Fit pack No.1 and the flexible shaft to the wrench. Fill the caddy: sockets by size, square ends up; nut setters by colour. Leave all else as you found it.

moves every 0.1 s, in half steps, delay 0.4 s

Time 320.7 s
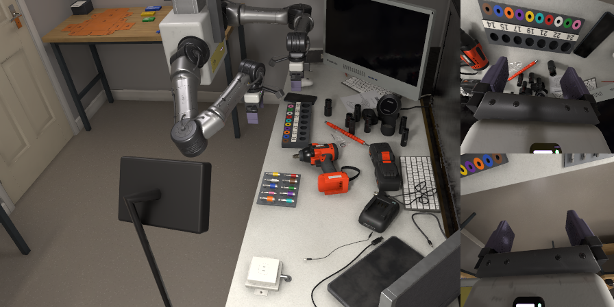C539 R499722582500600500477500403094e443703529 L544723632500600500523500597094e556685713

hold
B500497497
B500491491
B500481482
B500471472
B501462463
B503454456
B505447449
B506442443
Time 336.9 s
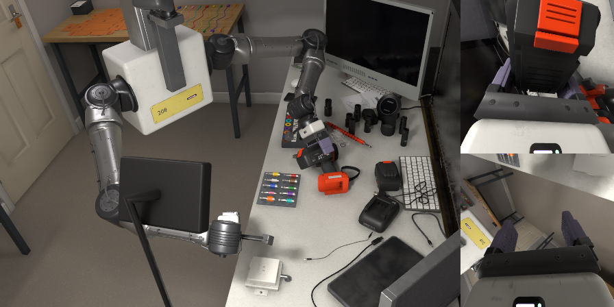C539 R477727448503571571497571429080e402698452 L554737533533570437467571562072e559685638

hold
L500496497
L498496494500502500500 B499501502
L497496490 B499501504
L494496487500502503500 B499501506
L495496481498504501500 B499502507
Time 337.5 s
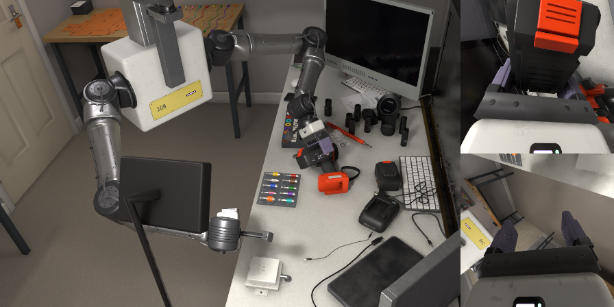C539 R477725448503571571497571429080e402695452 L554737533533571437467571562072e559683638

L492496475498504501500 B498503509
L491496474498504501500 B498503510
L489496471498504501500 B498503512
L489496465498506501500 B497503514
L487496462498506501500 B497504515
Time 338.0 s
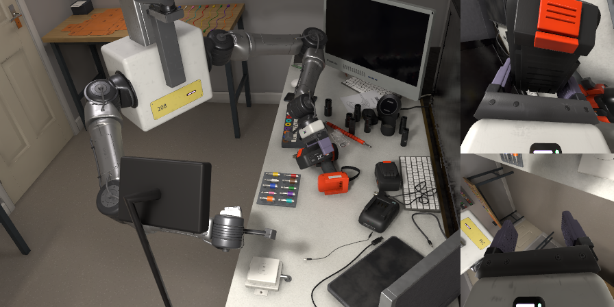C539 R479725450502571571498571429080e405695452 L554737533533571438467571563072e559684638

L484496462498506501500 B497505516
L484496456500508500500 B496505518
L482496453498508501500 B496505519
L479498450498508501500 B497505520
L481496446498508501500e508506447 B497506521
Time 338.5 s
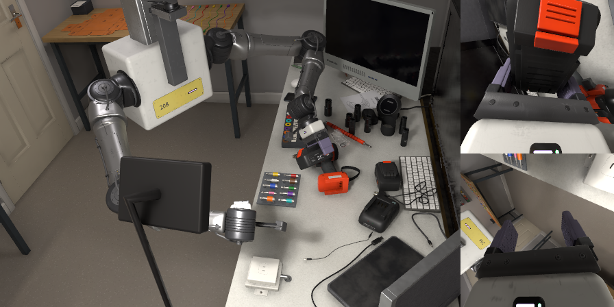C539 R486725455499571571502571429080e411695454 L554737532533571437467571563072e558687639

L480494444498510501500 B496506522
L478496445498510501500 B496507522
L474498444498510501500 B496507523
L477496441498510501500 B496507524
L476494439498510501500e503504438 B496507525
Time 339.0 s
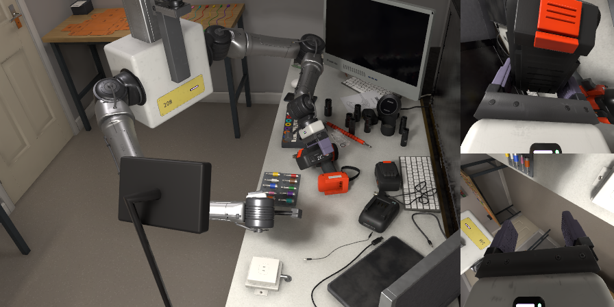C539 R496725463494571570507571430080e422696457 L554737532533571437467571563072e557690639

L476496439500510500500e504500439 B496508525
L473496439500510500500 B496508525
L473496439498510501500 B497508525
L472496441498510501500 B497507524
L473496439498510501500e498504442 B497507524
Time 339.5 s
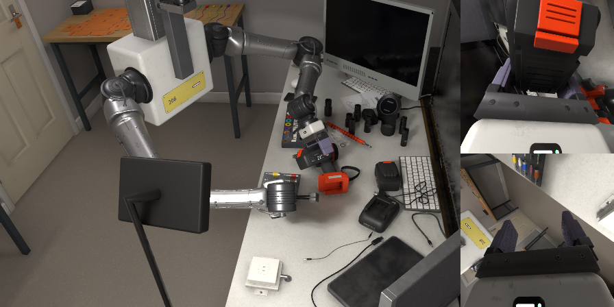C539 R507725475488571570513571430080e434696462 L554737532533571437467571563072e555693641

L472498441498510501500e498500442 B497508524
L474498441498510501500e498502444 B497508524
L475496445498510501500e498502447 B497507523
L474496446498510501500e496502449 B498507522
L474494446498508501500e496500451 B498507521
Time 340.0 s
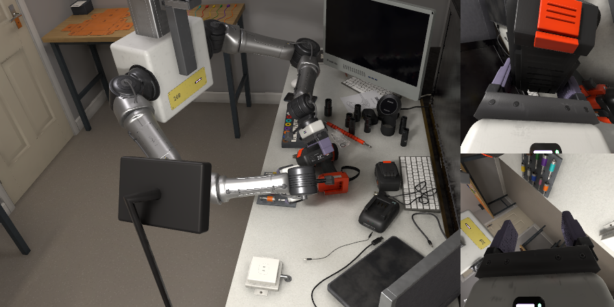C539 R519725487481571568519571432080e447696468 L554737532533571437468571563072e552695641

L478496448498508501500e496500451 B498507521
L477498454498508501500 B498506520
L477498457498508501500 B498506519
L478494458498506501500 B499506517
L482496463498506501500 B499505516
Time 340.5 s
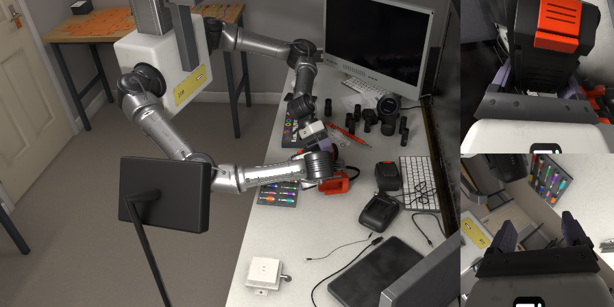C539 R529725500476571566525571434080e459695475 L554737532533571437468571563072e549695642

L485496466498506501500 B499504514
L482498468498506501500e497496468 B499504513
L486496470 B499504511
L491494476498504501500 B500504510
L492496481 B500503508
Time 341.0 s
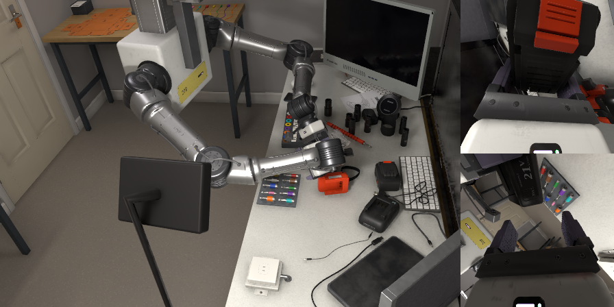C539 R536725511471571564529571436080e468696481 L554737532533571437468571563072e546696643

L493496485500504500500 B499502507
L493498488 B499501505
L496496493 B500501503
hold
hold
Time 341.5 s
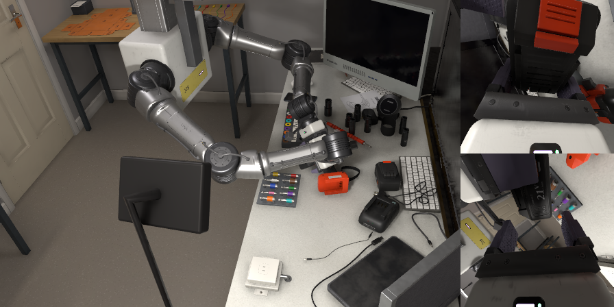C539 R541725517468571563532571437080e474696484 L554737533533570437467571562072e544696643

hold
L497498500
hold
hold
hold
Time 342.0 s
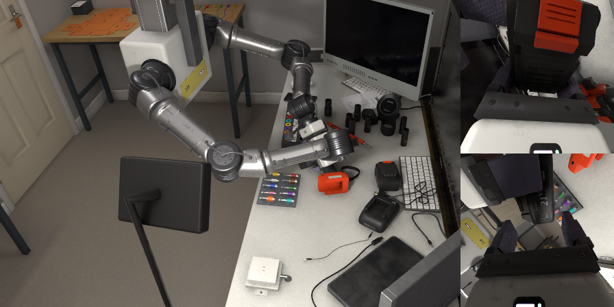C539 R542725519468571563533571437080e475696485 L554737533533571437468571563072e543696643

R495516512502498499500
R488530526
R484540534500496497500
R483540532502496496500
R486532527
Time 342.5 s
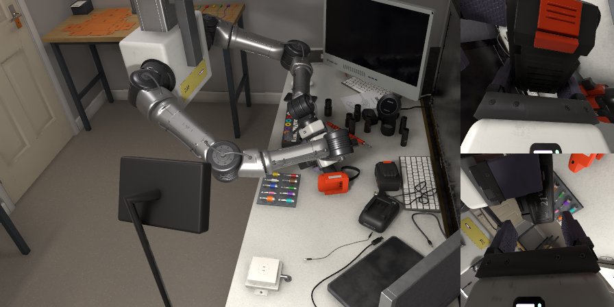C539 R541725519468571563533571437080e475696485 L554737533533571437468571563072e543696643

R490522519
hold
R500502503
hold
R502500499500500500470
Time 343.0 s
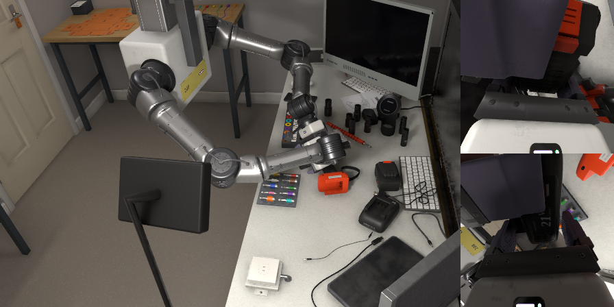C539 R537734527468571563536571439080e471702486 L554737533533571437468571563072e543696643

hold
hold
hold
hold
hold
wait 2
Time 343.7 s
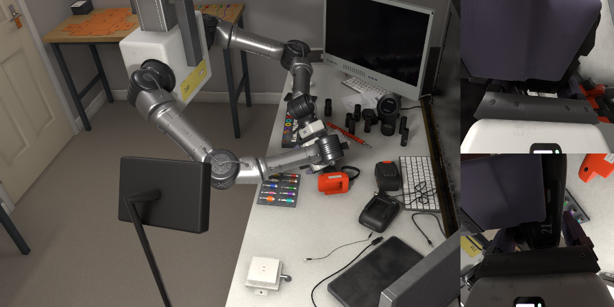C539 R537736528468571563536571439078e471703486 L554737533533571437468571563072e543696643

hold
hold
L500498500500500500510
hold
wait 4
R503496500
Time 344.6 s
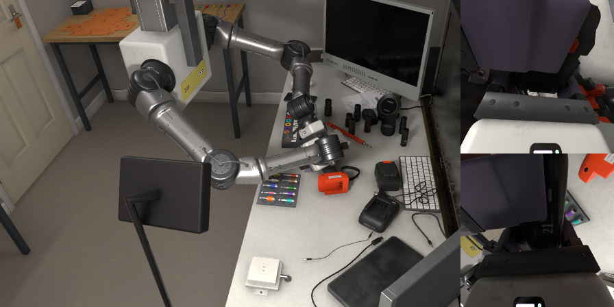C539 R537736528468570563536571439063e471703486 L554737532534571438468571563072e543696642

hold
L498494507
L491480520
L484458534
L477436545e514470543
L481418539e517456536
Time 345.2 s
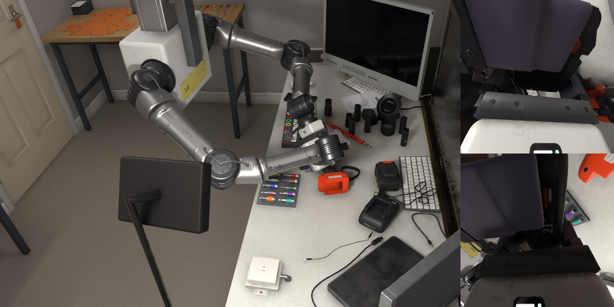C539 R537736528467571563536571439063e471703486 L554737533533571438468571563082e543696643

R502496499 L489406522e517444520
R505498493495504497500 L498410507e514444504
R507504484483510496500 L503428500501496504500
R509508480475514492500 L506450501500488510500
R509508477472516492500 L508468501503480516500
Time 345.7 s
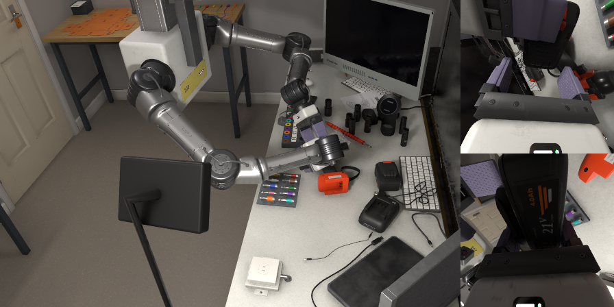C539 R537736528467571563536571439063e471703486 L549724541533571438468571563082e546690651

R512508474470518491500 L514480501505474522486
R514508473470518491500 L518488500504470523500
R512508474471518490500 L520492499504470523500
R510510474470518491500 L521496501504472523500e500490484
R510508474470516491500 L521496501504472523500
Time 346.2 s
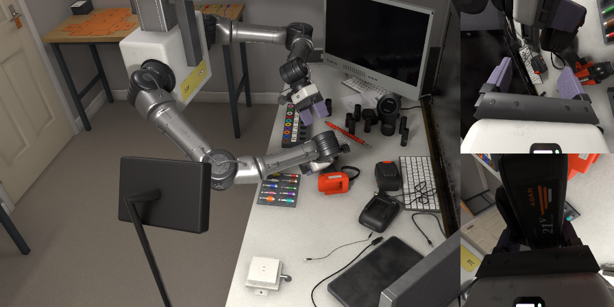C539 R538738525476581553532558425063e469702484 L550707543533573441458568560082e548680650

R511506475470516491500 L523498502504470523500
R512504474471518490500e497482490 L521502501504470523500
R511506473471518490500 L521506501504472523500
R510506474471516493500 L520508502504472523500
R508504478472516492500 L520512502504472523500
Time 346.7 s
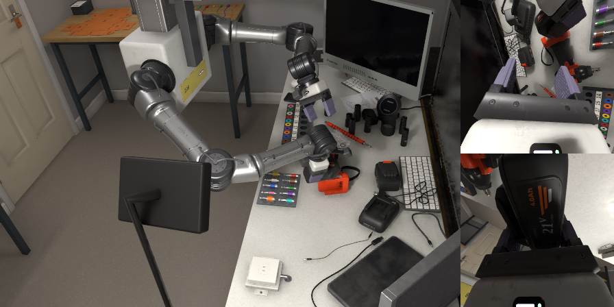C539 R541742518489595530521531407063e468699481 L555705543530583453430553547068e548678645

R507502484481512493500 L517514502505472522500
L510518500505472522500
L507520499504472523500
L504520499502472522500e486542477
L502520499502472522500e468590461
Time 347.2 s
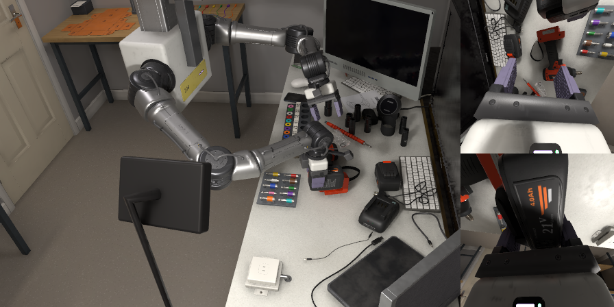C539 R544744511499600504507504400063e468696479 L560706543523590463410534527068e547679641

L497524500504470523500e451616447
L497530503504472520500e447602448
R502494499499500498500 L500534503504478517500e453574459
R503494500 L501548502503486510500e465554477
L502570499
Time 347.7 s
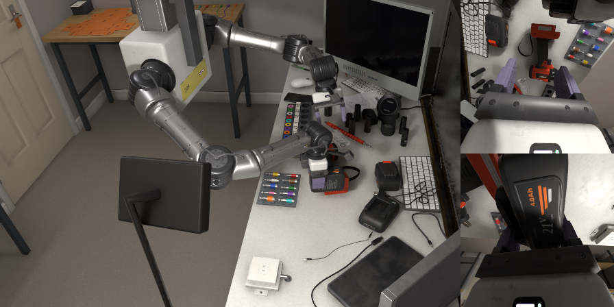C539 R544744510500600501504501400063e468695479 L562711543512595470401513503068e543690634

L500590500
L500600500
L502602499
L502598499
L499584498e482526507
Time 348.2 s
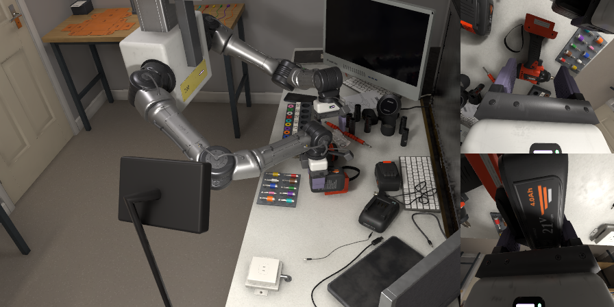C539 R544745510500600500504500400063e468696479 L562724544503597474401500486068e533709626

L500560500
L503534500
L502516499
hold
hold
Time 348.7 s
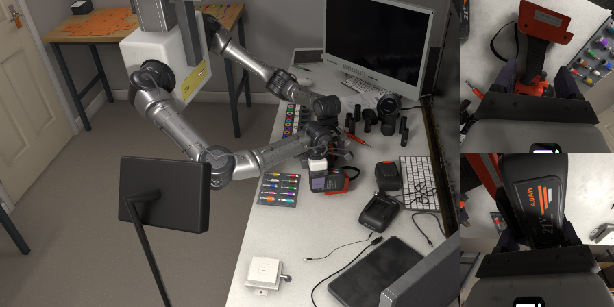C539 R544744510500600500504500400063e468696479 L561750544504597475401500486068e526720629

hold
hold
hold
R502492499 L502498499
hold
hold
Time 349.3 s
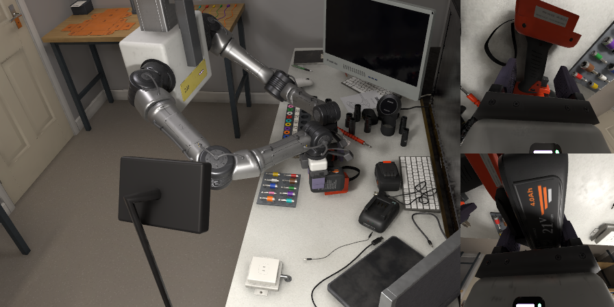C539 R544745510500600500504500400063e468696479 L561754544504597474401500486068e525721629

R502496499
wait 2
L502516499
L501536502
L501554502
L500560500498500501500
L500552500
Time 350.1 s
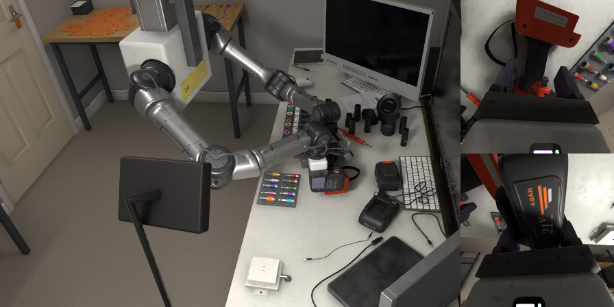C539 R544744510500600500504500400063e468695479 L562754544504597474401500486068e525721629

L500534500500500500500
L502516499
L502506499
hold
L500500500500500500464
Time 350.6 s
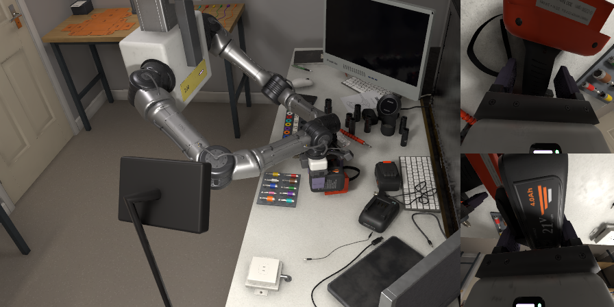C539 R544744510500600500504500400063e468695479 L561768544503597474401500486068e522725628

hold
L502500499
hold
hold
hold
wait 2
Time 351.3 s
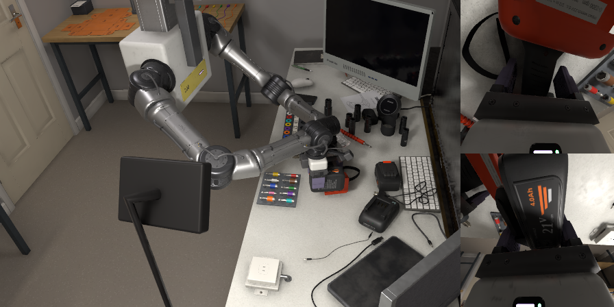C539 R544744510500600500504500400063e468695479 L561769544503597474401500486062e521725628

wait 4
L503500500
L513500500
R503498500 L527500501
R504510502 L540500501
R506526508 L547500503
R506542513 L545498504
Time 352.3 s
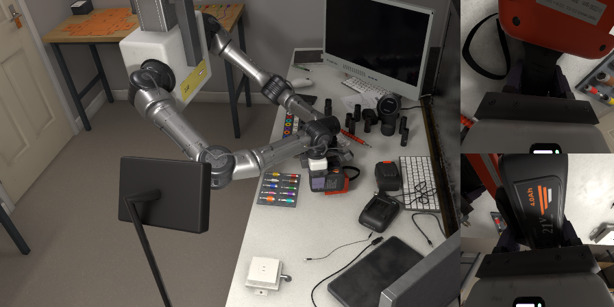C539 R544744510500600500504500400063e468695479 L561769544503597474401500486045e521725628

R504552515 L537498503
R504556515 L525496502
R504554515
R506544511 L510494502502500499500
R505532509
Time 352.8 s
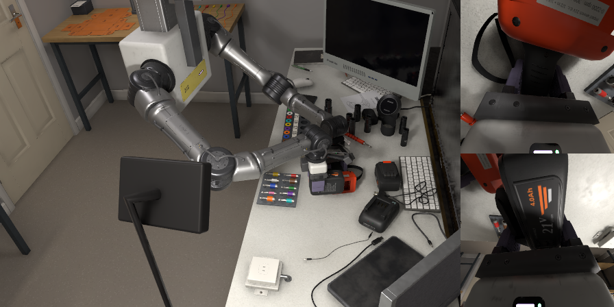C539 R544750512500600500504500400063e469698481 L569770544503596474401499486046e523721624

R504516505
hold
hold
hold
hold
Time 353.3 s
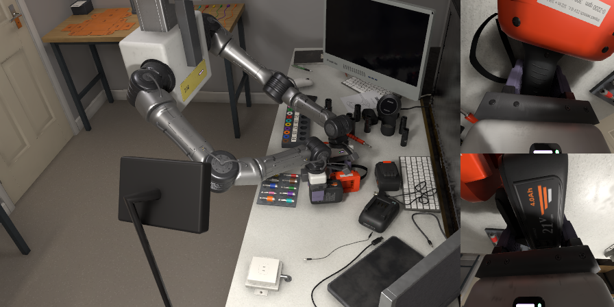C539 R544764515500600500504500400063e469705486 L571770544503597474401499486045e524720623

hold
hold
R506494498
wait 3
R503498500
R505502503
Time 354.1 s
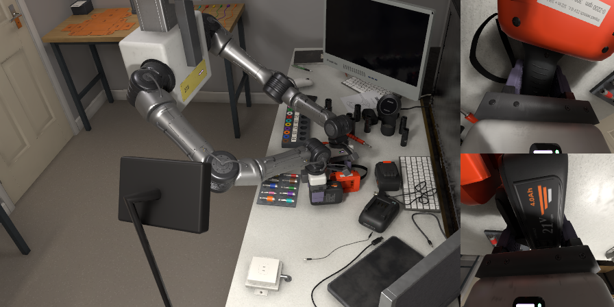C539 R544765515500600500504500400063e470705486 L571770544503597474401499486045e524720623

R505504506
R505504506
R507504505
R510502502
R513498503
R514498501
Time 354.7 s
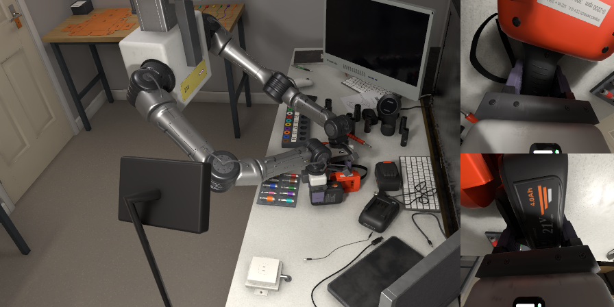C539 R545766516500600500504500400063e470706487 L572770544503597474401499486045e524720623

R514498501
R514498501
R514498501
R514498501
R514498501
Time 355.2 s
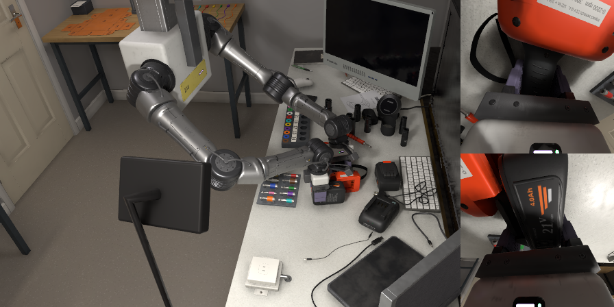C539 R547767517500600500504500400063e472706489 L572770544503597474401499486045e524720623

R516498500
R518498500
R520498502
R520496502502500499500
R520496502502500499510
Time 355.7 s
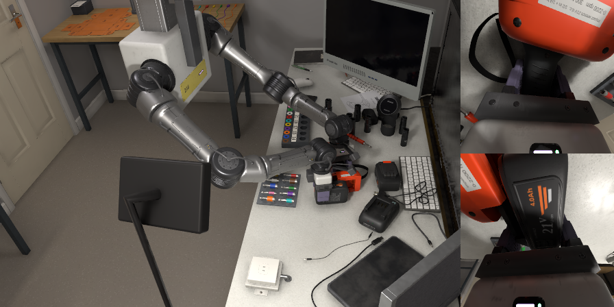C539 R550767517500600500505500400063e474706491 L572770544504597474401499484045e524720623

R503500500500500500500 L503498500500500500500
hold
hold
L500498500
R499500498
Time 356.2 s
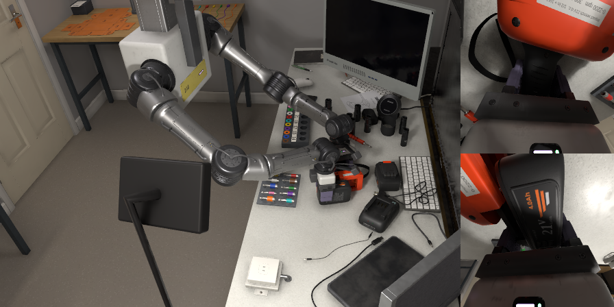C539 R552767517499600499506499400063e476706493 L573770545505597474402500481045e524719623

hold
hold
R490500500500500500460
R482500500500500500460
R476502499500500500460
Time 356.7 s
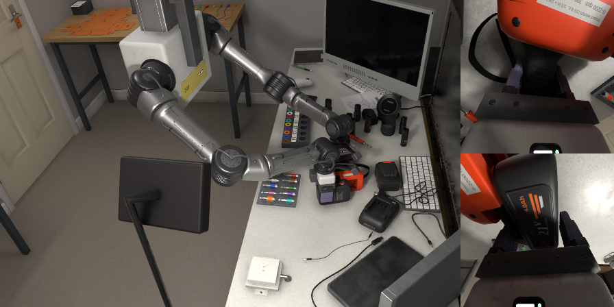C539 R552767517499600499505499400073e476706492 L573770545505597475402500481045e524719623

R477500501502502499500
R479500499502502499460
R479500499500500500490
R483496496500500500490
R492492491502500499490
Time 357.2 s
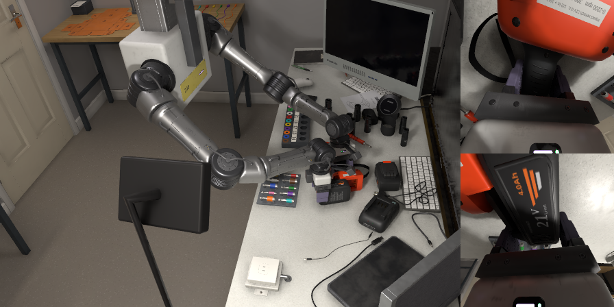C539 R548767517500600499505500400065e473706490 L573770545504597474402500481045e524719623

hold
R503492497
hold
hold
hold
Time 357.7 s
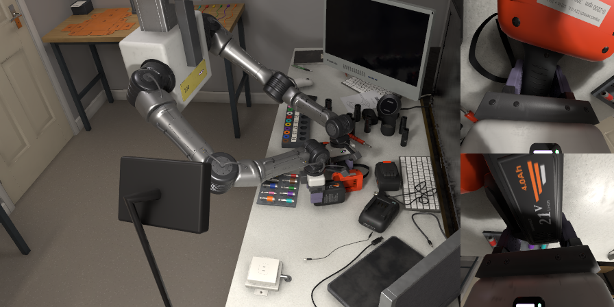C539 R543767516500600500505500400063e469707486 L573770545504597474402500482045e524719623

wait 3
R504496499
R510498500500498500500
R513500500499496498500
R514500501500496497500
R513496500500496497500
R513496503
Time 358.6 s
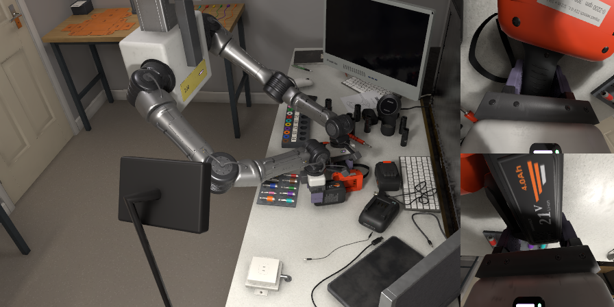C539 R544766516500600500505500400063e469707486 L573770545505597474402500481045e524719623

R511498504
R512498505500498497500
R512500505
R514500504
R513498503
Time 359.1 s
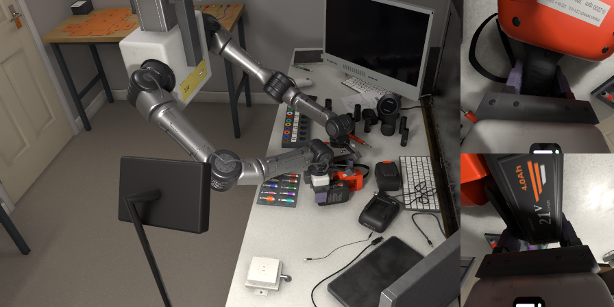C539 R547767516500600500508500400063e471707488 L573770545505597474402500481045e524720623

R513498503
R513498503
R513498503
R514498501
R514500501
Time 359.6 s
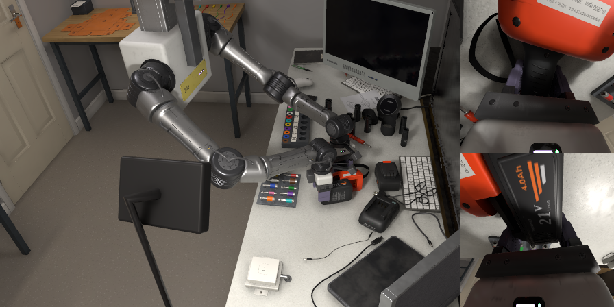C539 R550767517500600500509500400063e474706491 L573770545505597474402500481045e524720623

R514500501
R513500503
R513500503
R511500501
R513502500500498500511
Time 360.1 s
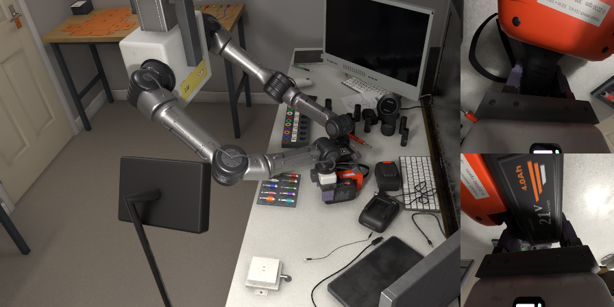C539 R553767517500600500509500400063e476706493 L573770545505597474402500481045e524720623

hold
R504502502502500499500
hold
hold
hold
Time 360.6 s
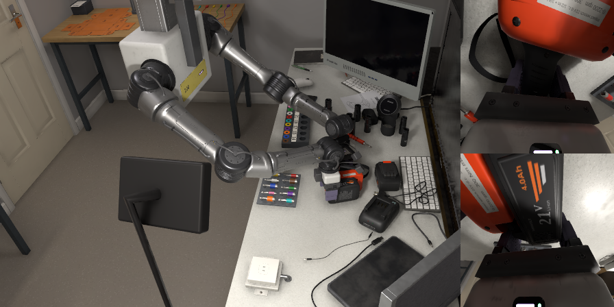C539 R556767518500600499509499400063e479706496 L573770545505597474402500481045e524720623

hold
hold
hold
hold
R498504501
R498506501
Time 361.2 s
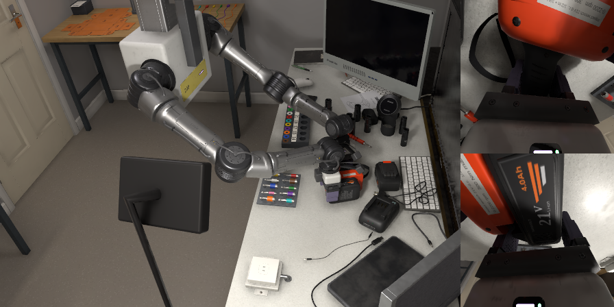C539 R556767518501600500509500400074e479706496 L573770545505596474402500481045e524720623

hold
hold
R486500499
R472500497
R459500495
R458500496
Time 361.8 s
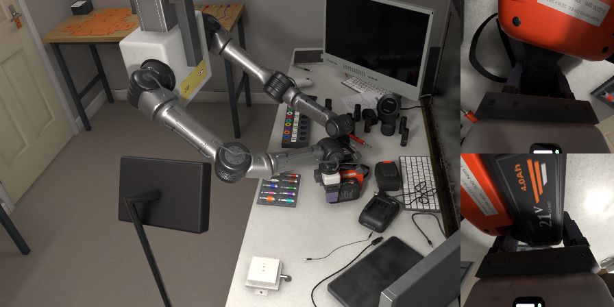C539 R556768518501600500509500400074e479706496 L573770545505596474402500481045e524720623

R462500498e473498470
R470500499
R485500497
hold
R501500502
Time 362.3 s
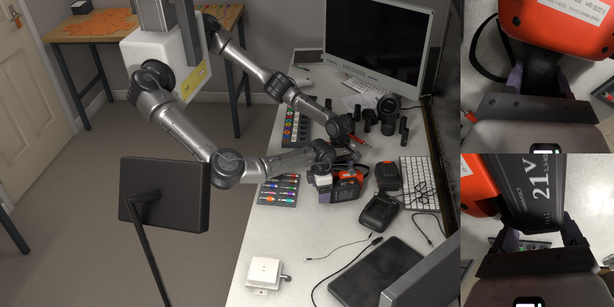C539 R548768517501600500509500400074e472707490 L573770545505596474402500481045e524720623

R501500502500500500460
R500500500500500500460
R500500500500500500460
hold
hold
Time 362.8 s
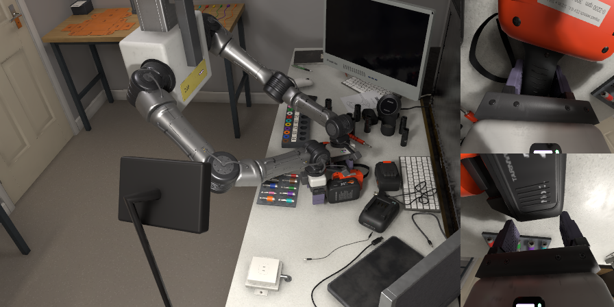C539 R544768517501600500509500400074e469707487 L573770545505596474402500481045e524720623

R502500499500500500460
R502500499500500500460
R500500500500500500466
hold
hold
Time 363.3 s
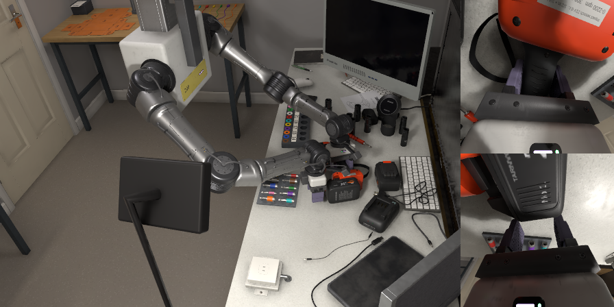C539 R544768517501600500509500400050e469707487 L573770545505596474402500481045e524720623

hold
hold
hold
R502500499
R502502496
